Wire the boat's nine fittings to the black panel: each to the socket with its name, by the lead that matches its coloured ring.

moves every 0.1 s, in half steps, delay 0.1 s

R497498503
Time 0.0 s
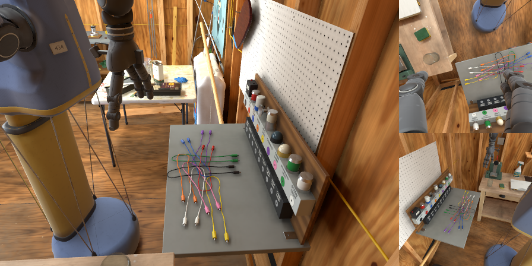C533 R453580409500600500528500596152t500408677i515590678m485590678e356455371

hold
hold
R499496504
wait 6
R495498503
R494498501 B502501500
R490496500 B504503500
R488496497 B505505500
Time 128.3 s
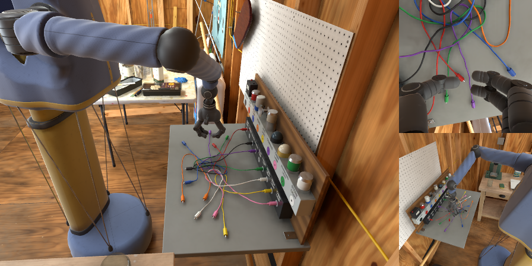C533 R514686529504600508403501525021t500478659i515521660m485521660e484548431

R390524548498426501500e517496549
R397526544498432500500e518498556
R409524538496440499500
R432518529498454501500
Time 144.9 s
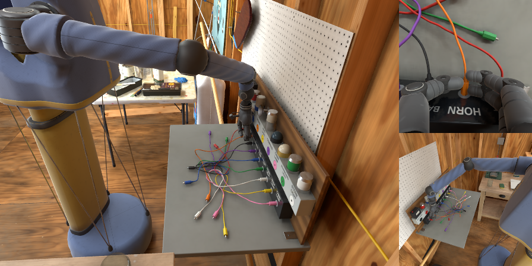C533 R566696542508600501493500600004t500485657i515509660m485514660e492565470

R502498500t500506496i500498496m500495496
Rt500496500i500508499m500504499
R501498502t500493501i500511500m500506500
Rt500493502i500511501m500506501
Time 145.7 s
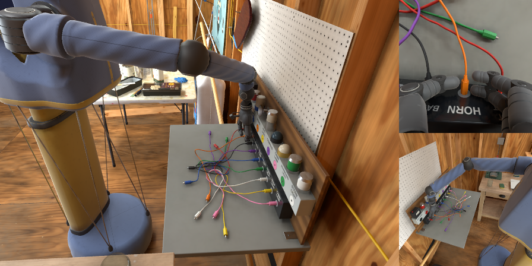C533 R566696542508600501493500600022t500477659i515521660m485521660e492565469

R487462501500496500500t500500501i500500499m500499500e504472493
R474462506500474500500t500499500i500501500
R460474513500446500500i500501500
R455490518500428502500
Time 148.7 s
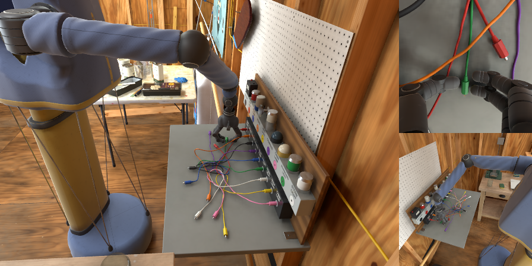C533 R543707549501600505401500517020t500478659i515521660m485520660e493558471

Rt500504500i500495500m500495500
Ri500495500m500495499
Rt500498500m500500499
Ri500495500
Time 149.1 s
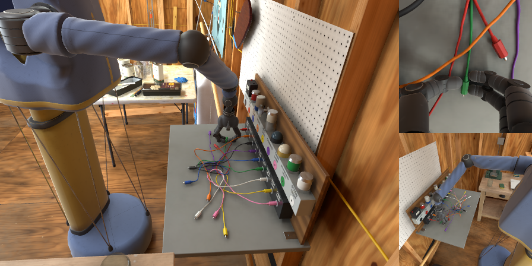C533 R543707549501600505401500517010t500483659i515515660m485515661e493558471

Ri500495501
hold
Ri500495500
Rt500506498i500498499m500497499
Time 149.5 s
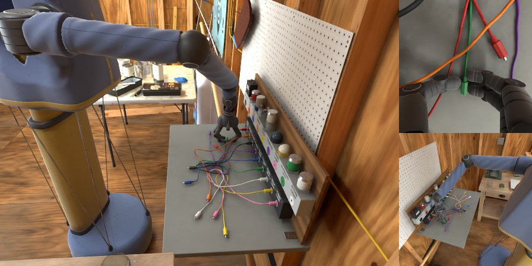C533 R543707548501600505401500517010t500480659i515510660m485516660e493558471

Rt500513494i500493495m500491496
Rt500520489i500488492m500485493
Rt500520488i500485491m500484492
hold
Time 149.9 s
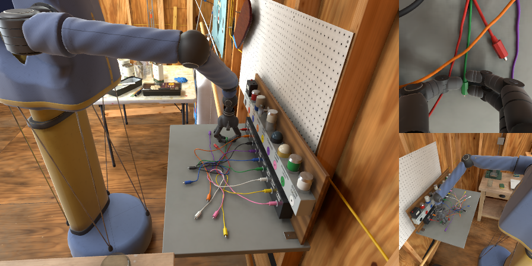C533 R543707548501600505401500517005t500483658i515509659m485514659e493558471

R498498501t500519488m500484492
R498484501
R498462500i500484491
R495434495500502500500
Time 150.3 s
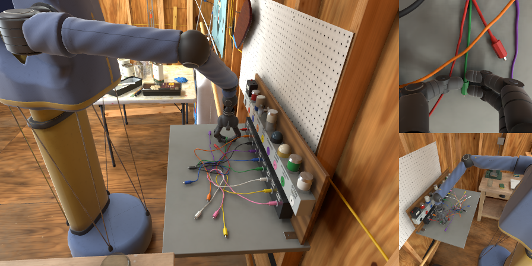C533 R542706548501600505401500517004t500484658i515509660m485514660e493557470

R491412488500506500500
R481406457500516500500
R471412423501528502500e482442403
R473424397501536502500e473450387
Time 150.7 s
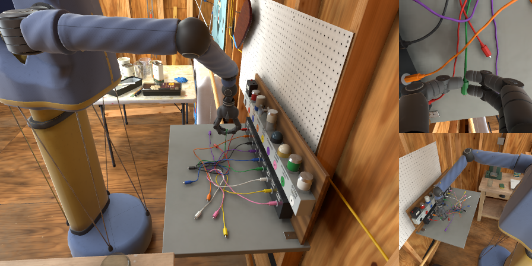C533 R540690544502600505403501523004t500484658i515508660m485514660e492546460

R484438383500540502500e467462385
R494450377500540502500e463472388
R501454375500538502500e458478391
R505456376500538502500e454480397
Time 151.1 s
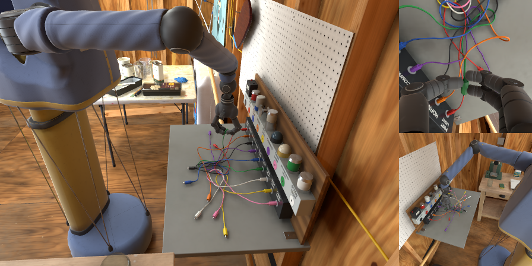C533 R536676519504600505413500550004t500484658i515508660m485514660e484536435

R505458376500538500500e452478407
R505458376500536500500e449480410
R505458376500536502500e446484413
R507460374500538502500e446484422
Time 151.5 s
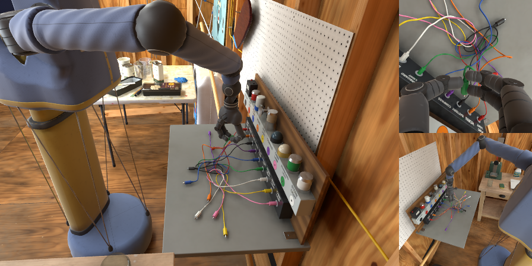C533 R537667491505600505431500572004t500484658i515509660m485514660e473530412

R511466373498538500500e447490428
R521474376498538500500e453500438
R529486375498538500500e460506450
R539498378498540500500e473514465
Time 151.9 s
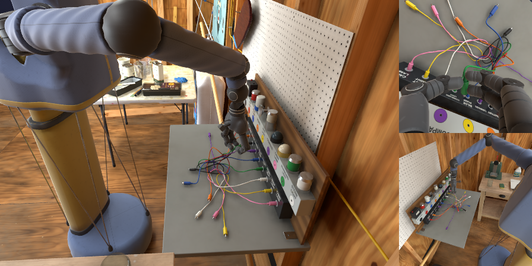C533 R540660463506600504455500589004t500484658i515509660m485514660e461527395

R546510381498538500500e483524476
R553516387498536500500e493530486
R554520393498536500500e501530496
R553518416499528498500
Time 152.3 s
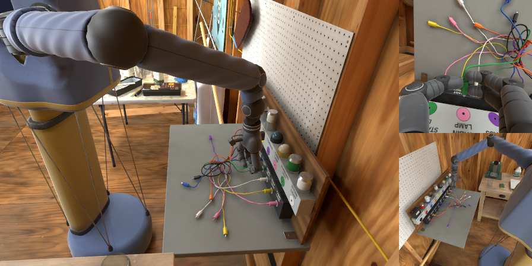C533 R550662436507600502482499598004t500484658i515509660m485514660e456531389

R550514446499518498500
R547508474498510500500
R543504494
R526500502
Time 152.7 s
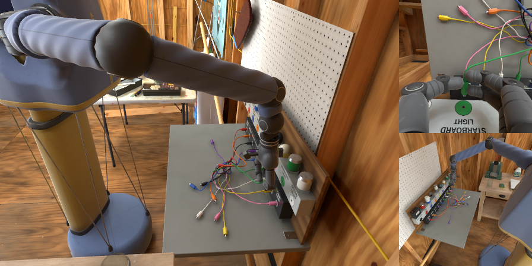C533 R561666422507600501498499600004t500484658i515509660m485514660e459536392

R507498504499500498500
hold
hold
R500496502
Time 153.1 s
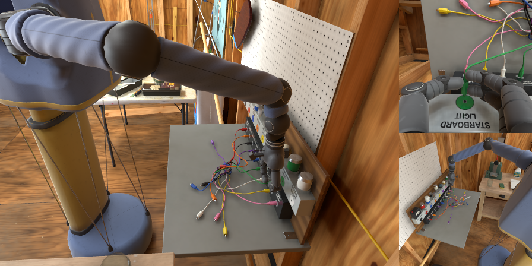C533 R565666422508600500499500600004t500484658i515509660m485514660e461537394

hold
hold
R501496504
hold
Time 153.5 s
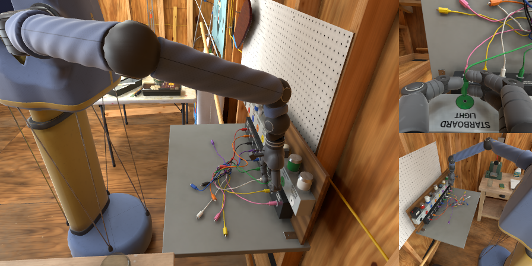C533 R565666422508600500499500600004t500484658i515509660m485514660e461537394

hold
hold
R506496501500494502500
R514494503500490502500
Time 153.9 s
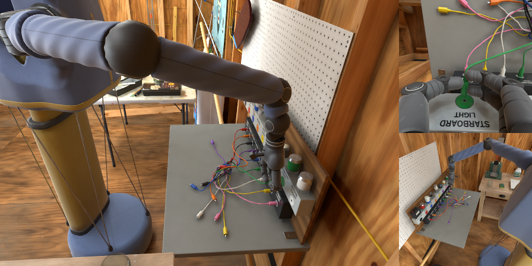C533 R566666422508600500499500600004t500484658i515509660m485514660e461537395

R519494505
R520496503
R522496503
R528496504
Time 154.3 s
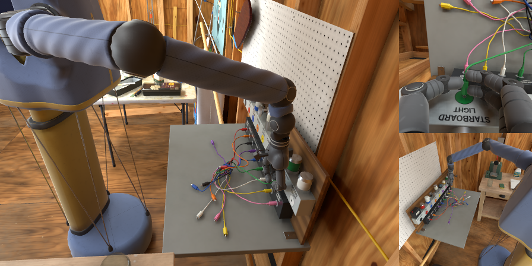C533 R568666422507600501494500600004t500484658i515509660m485514659e464538398

R522498503
hold
hold
R508498502t500519488
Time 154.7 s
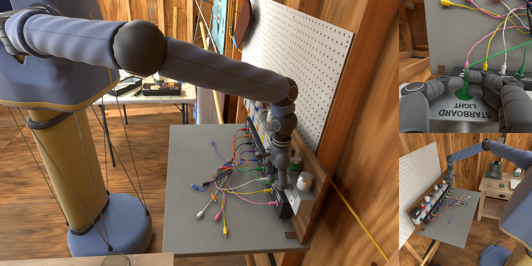C533 R570665422507600500494500600004t500485658i515509660m485514659e466539400

R501498502t500514492i500490493m500489494
R501498502t500503497i500502497m500499498
Rt500495501i500510500m500506501
Rt500494501i500511500m500506501
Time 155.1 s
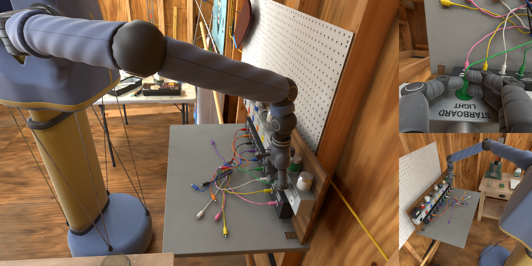C533 R570665422507600500494500600005t500484658i515510660m485514659e465538399

Rt500493501i500511501m500506501
Rt500496501i500505501m500505501
R497488503t500499500m500505501e509496512
R491470504500498502500i500499500m500504501
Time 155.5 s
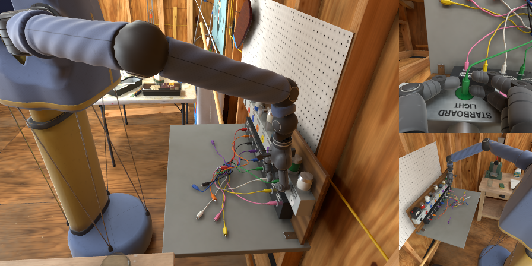C533 R571666422507600501494500600020t500478658i515521660m485519659e465538399

R484454508500492502500
R465456525500466502500m500500501
R450464540498438501500m500498500
R443480550497422503500e497458505
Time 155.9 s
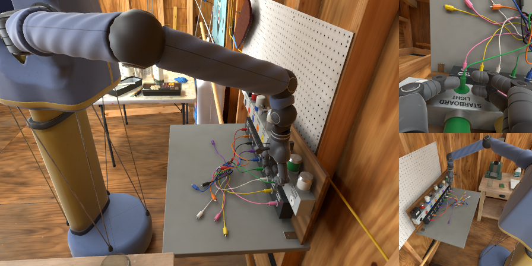C533 R567659424506600501482500598021t500478658i515520660m485523660e463531397

R446490555497416505500
R447496558497414505500e504486509
R446500557497414505500e503496505
R446502555497416505500e506488512
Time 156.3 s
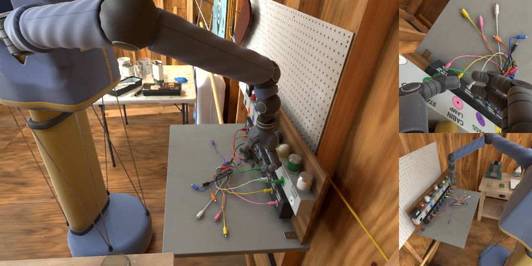C533 R555656436503600501428501569020t500478658i515520660m485521660e461523397

R449502558495416503500e506502508
R451506558496414501500e506502508
R451512558496414501500t500499500i500501500
R453516559494416501500
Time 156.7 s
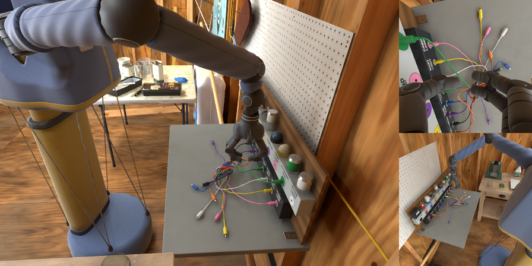C533 R544658447501600498401501511020t500478658i515520660m485521660e461520398

R457518560494416499500
R459522560497414497500e509516506
R460526556497416497500e509522504
R463530553497420497500e512514511
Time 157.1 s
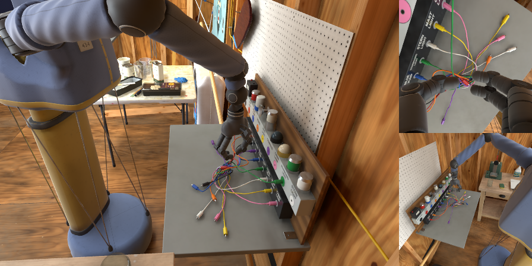C533 R535662460504600495414500448021t500477658i515521660m485521660e464518403

R469526552497426495500e508532500
R476520542499444496500e502540490
R483514527500464498500e499536487
R493506513500482500500e498526489
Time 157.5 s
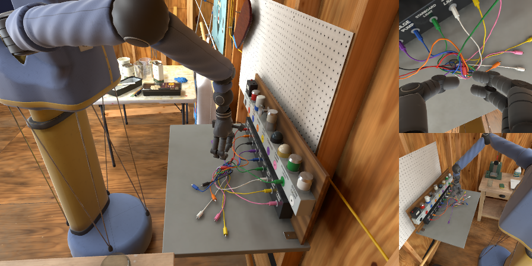C533 R528669470509600496453500412021t500477658i515521660m485521660e466523403

R497500505500494500500
hold
hold
hold
hold
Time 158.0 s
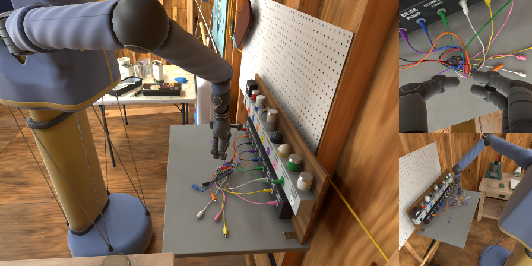C533 R528670472509600497461500408021t500477658i515521660m485521660e466526402

hold
R498498501
hold
R498496501
R498496501
hold
R497500503500508500500
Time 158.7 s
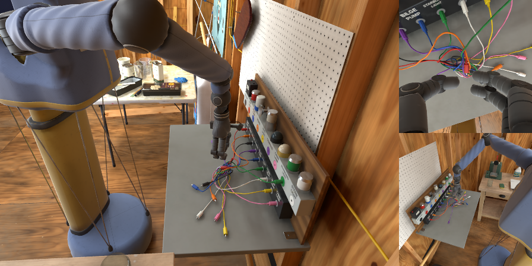C533 R527670471509600497461500408021t500477658i515521660m485521660e465525402

R500500502500522502500
R500502502501540504500
R501504502503558505500
R500508502505572505500
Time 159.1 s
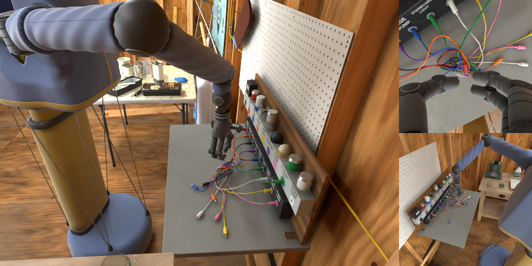C533 R527671471506600496441500419021t500477658i515521660m485521660e466528402

R498510500505580505500e500538492
R500508500507582506500e496538489
R500508502507584504500e492540484
R500508502508584502500
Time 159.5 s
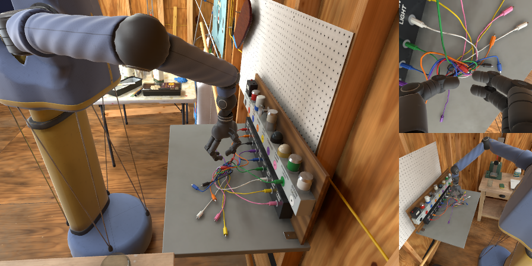C533 R528673471501600499405500468021t500477658i515521660m485521660e466535400

R500508502508584502500
R500506500508584500500
R498508501509582498500
R498508500507582497500e478540472
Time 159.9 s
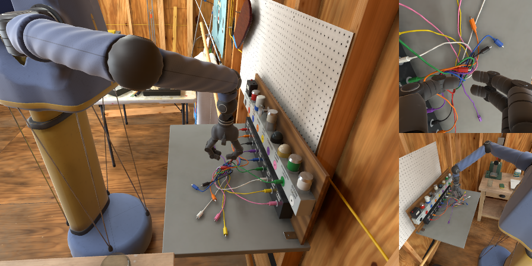C533 R528675471502600504405500531021t500477658i515521660m485521660e462545395

R498508501507584497500
R498508501507584496500
R498510501506584493500e482536481
R498508501504584493500e488528489
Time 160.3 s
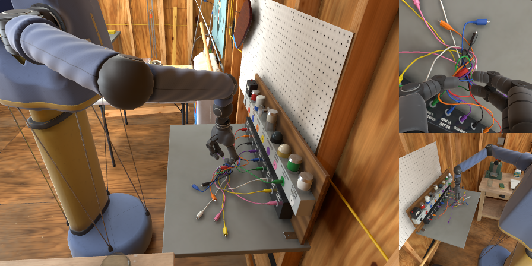C533 R528678471508599506442500582021t500477658i515521660m485521660e457553389

R497508503502584492500
R497508503502580492500
R499508504502576492500
R499506504499564494500e509518512
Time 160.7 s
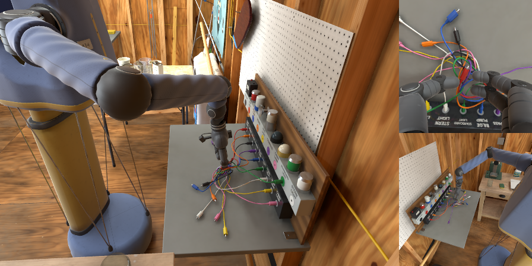C533 R528680471517599500501500600021t500477658i515521660m485521660e455560387

R499504504499546496500
R499500504499528498500
hold
hold
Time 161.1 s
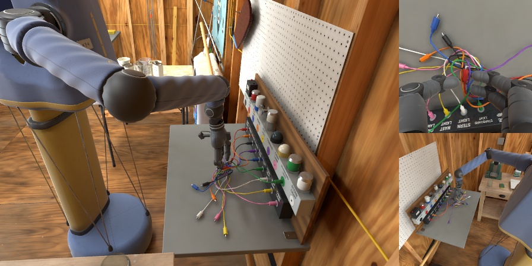C533 R528681471519598494531500595021t500477658i515521660m485521660e457562390

R498498501
hold
R501506502505500497500t500502499i500499499m500499499
R506520501512498494500t500505498i500496498m500496498
R506528499514498493500t500502499i500498499m500498499
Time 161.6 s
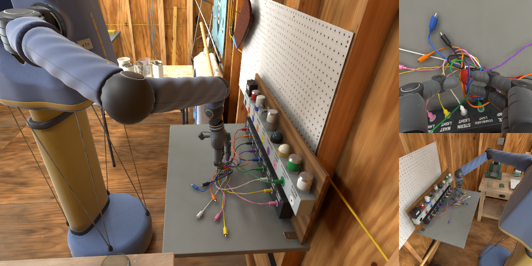C533 R528683471520598497531497595020t500478658i515521660m485520660e457563389

R504524499510498494500t500505498i500496499m500495498
R500522502505498497500t500498501i500501501m500501501
R499520504t500502500i500498500m500498500
R499514504t500498502i500501502m500502502
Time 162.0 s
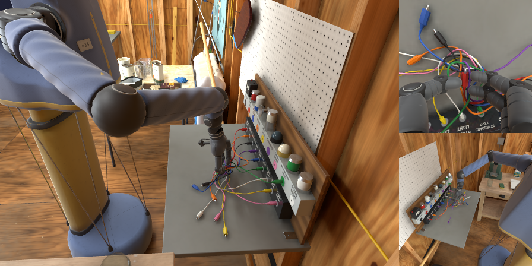C533 R529689471523597503529490595014t500481657i515518659m485517659e452569385

hold
Ri500501501
R498498501m500502501
hold
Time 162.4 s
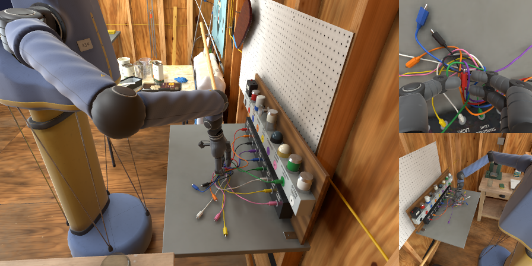C533 R529690471523597503529490595016t500480659i515519660m485518660e451570385

Rm500502501
hold
hold
hold
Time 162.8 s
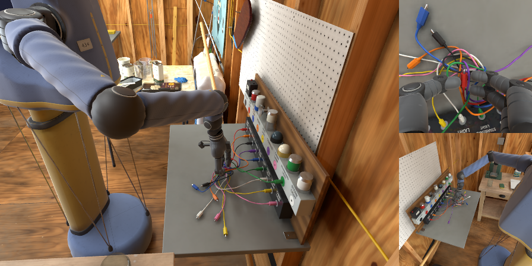C533 R529691471523597503529490595017t500480659i515519660m485519660e451570385

hold
Rm500501500
hold
hold
R498498501504500499500
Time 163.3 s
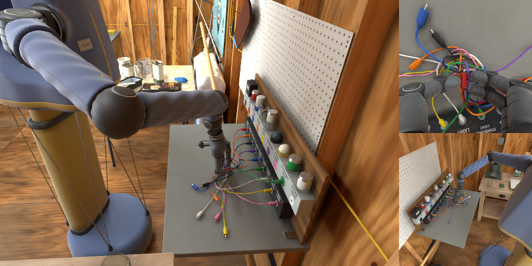C533 R529691471523597503529490595017t500480659i515519660m485519660e451570385

R494500501511498496500
R492502498514496495500
R492500498514496495500e461510466
R494498501511498496500e473506477
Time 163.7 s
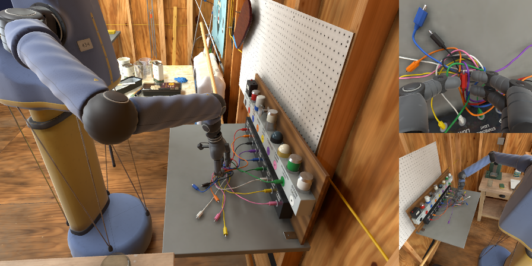C533 R529691470525596510527484595017t500480659i515519660m485519660e446572381

R498498501
hold
hold
R497490503493500503500m500499500
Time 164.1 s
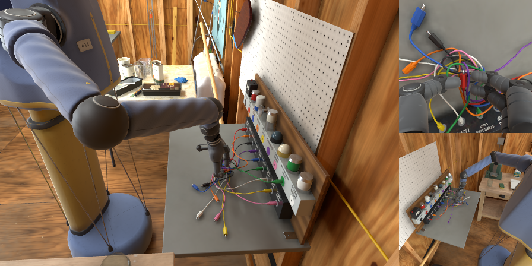C533 R528691471526595515526479594017t500480659i515519660m485519660e443573378

R497482503486498505500
R499480506484484508500
R499486506483472512500
R496490507482462514500
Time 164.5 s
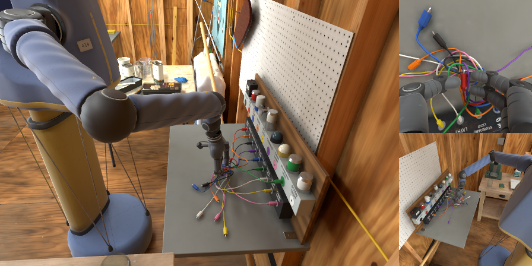C533 R528689471522597508522487597017t500480659i515519660m485519660e448569382

R494492507485460513500
R495494505488468509500
R495496503492478506500e523486524
R497498503495488505500
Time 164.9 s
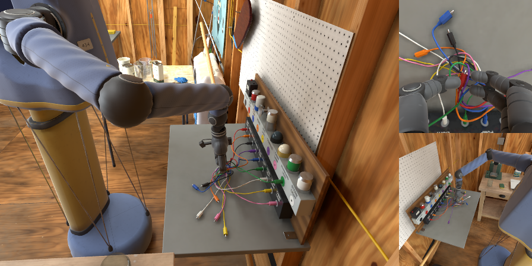C533 R527688471512599502496498600017t500480659i515519660m485519660e456564389

hold
hold
hold
R498502501500498498500
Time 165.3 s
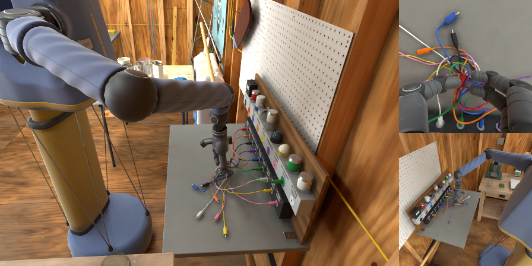C533 R527688471510600501491500600017t500480659i515519660m485519660e458563391

R496508501500494498500
R496512499500494500500
R498510500500494500500
R498506501
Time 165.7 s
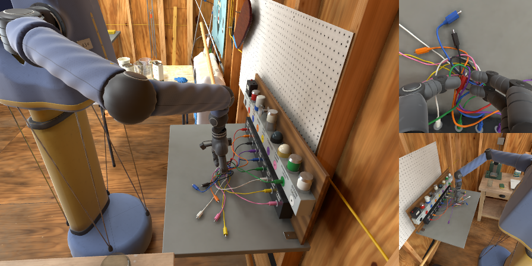C533 R526690471510599502487500599017t500480659i515519660m485519660e458564390

hold
hold
hold
Rt500505500i500495500m500495500
hold
